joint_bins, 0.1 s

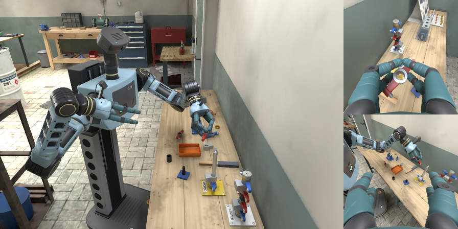R joints 2 67 54 118 -45 97 -119, 323 -298 409, 33 82 -47, 94 -33 8, 112, tips 19 -66 131, 19 66 131, -19 66 131, -19 -66 131. L joints 56 10 -41 100 42 -79 103, 570 -61 255, 56 -56 -61, -71 -71 0, 0, tips 19 10 128, 19 -4 126, -19 -21 131, -19 19 131. Torso joints 652. Base. Camera 796 -925 800, -36 81 -46, 91 41 -1

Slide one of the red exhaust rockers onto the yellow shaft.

128 128 128 128 128 128 128 255 128 128 128 128 128 128 128 128 128 128 128 128 135 115 124 109 115 131 139 0 128 128 128 128 128 128 128 128 128 128 128 128 128 128 128 128
